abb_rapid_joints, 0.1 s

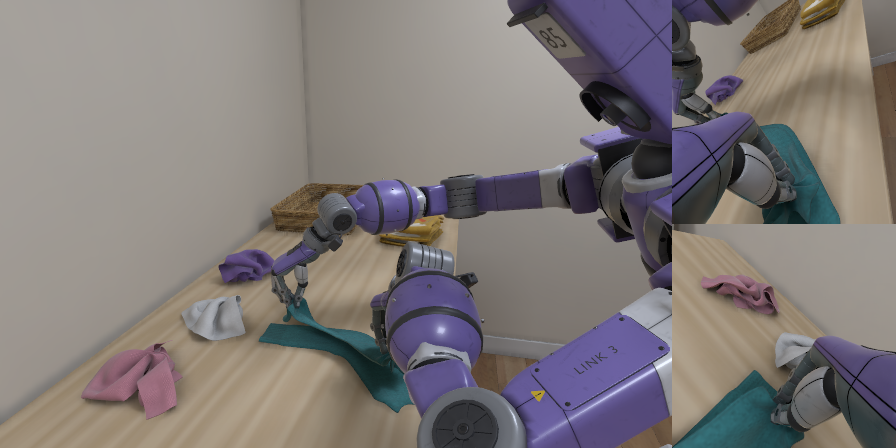R joints 101 35 -75 71 60 -55 25, 685 -167 875, 0 0 -100, 97 24 0, 0, tips 15 37 125, 19 51 126, 4 52 126, -13 47 122. L joints 85 28 -70 117 48 -72 27, 439 -52 874, 0 0 -100, -59 81 0, 0, tips 13 -37 125, 18 -51 126, 5 -50 126, -12 -47 121. Torso joints 397. Base. Camera 354 653 1333, 25 -92 -30, -97 -26 -3
T_ROB_R: MoveAbsJ [100.9,34.6,-75.1,70.8,59.7,-54.9,25.2], vmax, fine, tool0;
T_ROB_R: g_MoveTo 0.0;
T_ROB_R: Set_thumb [14.9,37.4,125.3];
T_ROB_R: Set_index [19.3,51.3,125.8];
T_ROB_R: Set_middle [4.1,51.9,125.8];
T_ROB_R: Set_ring [-12.6,46.8,122.0];
T_ROB_L: MoveAbsJ [85.3,28.0,-70.2,117.2,48.1,-71.6,27.0], vmax, fine, tool0;
T_ROB_L: g_MoveTo 0.0;
T_ROB_L: Set_thumb [13.3,-36.9,125.3];
T_ROB_L: Set_index [17.9,-50.8,125.5];
T_ROB_L: Set_middle [4.6,-50.5,125.9];
T_ROB_L: Set_ring [-12.0,-46.9,121.4];
Set_torso [396.6];
Set_base [0.0,0.0,0.0];

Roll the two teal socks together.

T_ROB_R: MoveAbsJ [99.7,32.6,-76.0,68.1,58.6,-52.7,25.5], vmax, fine, tool0;
T_ROB_R: Set_thumb [16.5,58.6,117.4];
T_ROB_R: Set_index [19.5,39.2,121.0];
T_ROB_R: Set_middle [4.7,45.9,122.4];
T_ROB_R: Set_ring [-12.6,47.1,122.0];
T_ROB_L: MoveAbsJ [83.3,29.5,-70.8,116.0,47.0,-68.8,25.2], vmax, fine, tool0;
T_ROB_L: Set_thumb [16.7,-58.7,117.5];
T_ROB_L: Set_index [19.2,-36.8,120.8];
T_ROB_L: Set_middle [4.4,-44.7,123.1];
T_ROB_L: Set_ring [-12.0,-46.8,121.4];
Set_base [0.2,0.0,0.0];
